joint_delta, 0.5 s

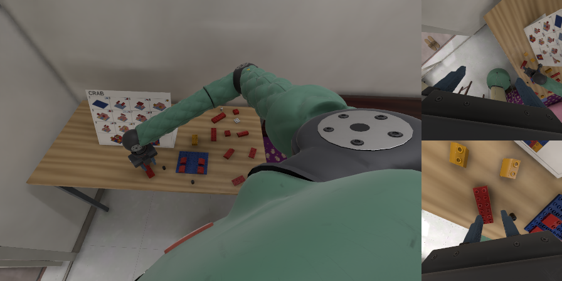R joints 63 36 -98 108 61 -75 76, 616 -65 776, -2 0 -100, 3 -100 0, 40. L joints 109 57 -95 107 103 -98 50, 734 325 1314, 0 0 -100, 0 -100 0, 110. Torso joints 803. Head -39 54. Camera 121 -43 1551, 44 -37 -82, -63 -78 1

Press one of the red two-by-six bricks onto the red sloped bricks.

R494480509476495498535500 L500500500501500501501500 T501 E500500
